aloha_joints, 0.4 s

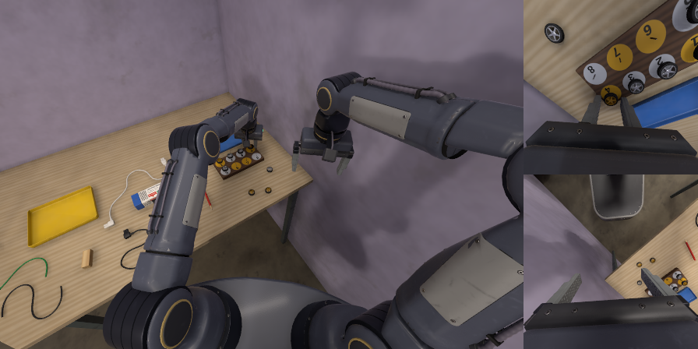R joints -26 23 -3 95 -18 71 31, 434 -100 274, 0 0 -100, 0 100 0, 110. L joints -6 76 -1 37 -24 57 15, 724 131 47, 22 0 -98, 0 100 0, 35. Torso joints 534. Camera 48 8 740, 60 6 -80, 11 -99 0
[-0.102, 1.328, -0.012, 0.650, -0.420, 1.002, 0.259, 0.32, -0.462, 0.401, -0.048, 1.657, -0.318, 1.246, 0.543, 1.00, 0.534]

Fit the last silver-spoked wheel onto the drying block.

[-0.153, 1.237, -0.024, 0.790, -0.422, 0.983, 0.321, 0.32, -0.462, 0.400, -0.048, 1.657, -0.318, 1.246, 0.543, 1.00, 0.534]
